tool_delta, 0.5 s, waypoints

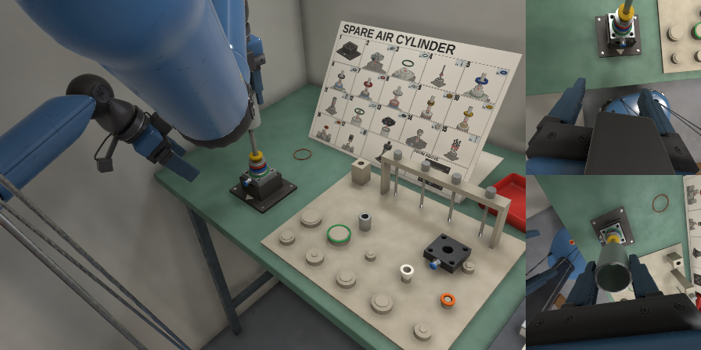R -97 394 744, 0 100 0, 87 0 50, 46. L -236 476 679, 45 86 22, 45 0 -89, 80. Base. Camera 1431, -10 61 78, 99 15 0

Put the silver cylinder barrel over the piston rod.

R500500560500499501491 L500500501 B500500500
